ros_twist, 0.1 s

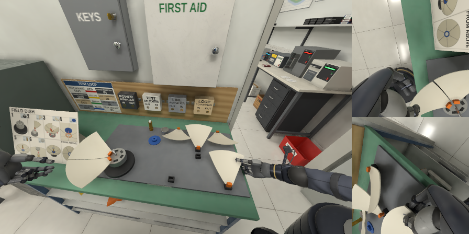R 365 -429 927, 63 78 -6, 33 -34 -88, 0, tips 15 39 124, 24 51 125, 6 52 125, -10 40 61, -21 40 55. L 507 364 1050, 4 -86 -50, 9 -50 86, 26, tips 15 -26 125, 23 -68 126, 7 -67 125, -10 -40 66, -21 -39 60. Base. Camera 133 -26 1468, 76 -24 -61, -30 -95 0

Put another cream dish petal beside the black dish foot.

right_twist: {linear: {x: 0.001, y: 0.000, z: 0.004}, angular: {x: 0.05, y: 0.03, z: 0.00}}
right_gripper: {position: 0.000}
right_thumb: {thumb_x: 0.000, thumb_y: 0.000, thumb_z: 0.000}
right_index: {index_x: 0.000, index_y: 0.000, index_z: 0.000}
right_middle: {middle_x: 0.000, middle_y: 0.000, middle_z: 0.000}
right_ring: {ring_x: 0.000, ring_y: 0.000, ring_z: -0.014}
right_little: {little_x: -0.002, little_y: 0.002, little_z: -0.012}
left_twist: {linear: {x: 0.000, y: 0.000, z: 0.000}, angular: {x: 0.00, y: 0.00, z: 0.00}}
left_gripper: {position: 0.026}
left_thumb: {thumb_x: 0.000, thumb_y: 0.000, thumb_z: 0.000}
left_index: {index_x: 0.000, index_y: 0.000, index_z: 0.000}
left_middle: {middle_x: 0.000, middle_y: 0.000, middle_z: 0.000}
left_ring: {ring_x: 0.000, ring_y: 0.000, ring_z: 0.000}
left_little: {little_x: 0.000, little_y: 0.000, little_z: 0.000}
cmd_vel: {linear: {x: 0.000, y: 0.000}, angular: {z: 0.00}}
